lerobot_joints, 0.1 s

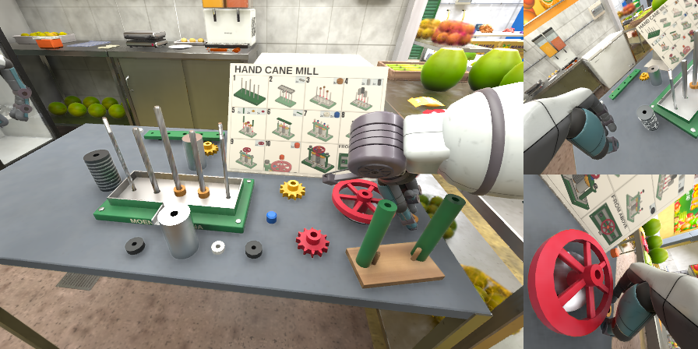R joints 145 45 -113 121 59 -109 82, 682 -270 26, -22 -53 -82, 92 -38 0, 20, tips 22 30 153, 23 86 154, 8 54 93. L joints -31 92 92 97 96 -76 -5, 672 602 214, 0 1 -100, -97 26 0, 12, tips 21 -41 153, 30 -74 154, 6 -74 154. Torso joints 236. Base. Head 7 36. Camera 278 11 397, 80 11 -59, 13 -99 0
{"right_j1.pos": 144.9, "right_j2.pos": 44.6, "right_j3.pos": -112.6, "right_j4.pos": 121.1, "right_j5.pos": 59.2, "right_j6.pos": -109.1, "right_j7.pos": 82.5, "right_grip.pos": 16, "right_thumb_x.pos": 21.5, "right_thumb_y.pos": 30.0, "right_thumb_z.pos": 152.9, "right_index_x.pos": 22.6, "right_index_y.pos": 85.8, "right_index_z.pos": 154.4, "right_middle_x.pos": 8.1, "right_middle_y.pos": 54.2, "right_middle_z.pos": 92.7, "left_j1.pos": -30.8, "left_j2.pos": 92.1, "left_j3.pos": 92.3, "left_j4.pos": 97.4, "left_j5.pos": 96.4, "left_j6.pos": -75.9, "left_j7.pos": -4.6, "left_grip.pos": 10, "left_thumb_x.pos": 21.2, "left_thumb_y.pos": -41.5, "left_thumb_z.pos": 153.5, "left_index_x.pos": 29.8, "left_index_y.pos": -73.6, "left_index_z.pos": 154.1, "left_middle_x.pos": 5.8, "left_middle_y.pos": -74.3, "left_middle_z.pos": 154.0, "t1.pos": 236.2, "forward.pos": 0.0, "left.pos": 0.0, "turn_left.pos": 0.0, "pan.pos": 7.5, "tilt.pos": 36.0}

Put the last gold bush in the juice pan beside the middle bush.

{"right_j1.pos": 145.2, "right_j2.pos": 44.1, "right_j3.pos": -113.6, "right_j4.pos": 121.0, "right_j5.pos": 59.3, "right_j6.pos": -108.9, "right_j7.pos": 83.4, "right_grip.pos": 18, "right_thumb_x.pos": 21.6, "right_thumb_y.pos": 29.3, "right_thumb_z.pos": 153.0, "right_index_x.pos": 22.3, "right_index_y.pos": 86.3, "right_index_z.pos": 154.5, "right_middle_x.pos": 7.9, "right_middle_y.pos": 54.2, "right_middle_z.pos": 93.0, "left_j1.pos": -30.7, "left_j2.pos": 92.2, "left_j3.pos": 92.4, "left_j4.pos": 97.3, "left_j5.pos": 96.5, "left_j6.pos": -76.0, "left_j7.pos": -4.6, "left_grip.pos": 10, "left_thumb_x.pos": 21.4, "left_thumb_y.pos": -41.5, "left_thumb_z.pos": 153.5, "left_index_x.pos": 29.8, "left_index_y.pos": -74.1, "left_index_z.pos": 154.3, "left_middle_x.pos": 5.7, "left_middle_y.pos": -74.8, "left_middle_z.pos": 154.3, "t1.pos": 234.7, "forward.pos": 0.0, "left.pos": 0.1, "turn_left.pos": 0.0, "pan.pos": 7.7, "tilt.pos": 36.0}
